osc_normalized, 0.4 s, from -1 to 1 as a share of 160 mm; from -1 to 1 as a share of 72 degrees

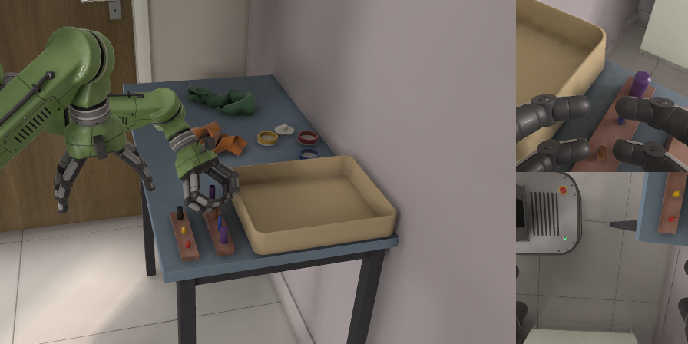R 300 -98 234, 7 12 -99, 100 4 7, 126, tips 18 -74 147, 18 74 147, -18 74 147, -18 -74 147. L 551 14 67, 32 -70 -64, -91 -42 0, 17, tips 18 16 131, 18 -16 130, -18 -16 130, -18 16 130. Base. Camera 222 -947 789, 33 78 -53, 93 -36 5

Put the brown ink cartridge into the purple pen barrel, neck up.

[0.000, 0.000, 0.000, 0.000, 0.000, 0.000, -1.00, 0.000, 0.000, 0.000, 0.000, 0.000, 0.000, 0.000, 0.000, 0.000, 0.000, 0.000, 0.000, 0.000, 0.001, -0.056, 0.000, 0.000, 0.000, 0.73, 0.000, 0.000, 0.000, 0.000, 0.000, 0.000, 0.000, 0.000, 0.000, 0.000, 0.000, 0.000, 0.000, 0.000, 0.000]
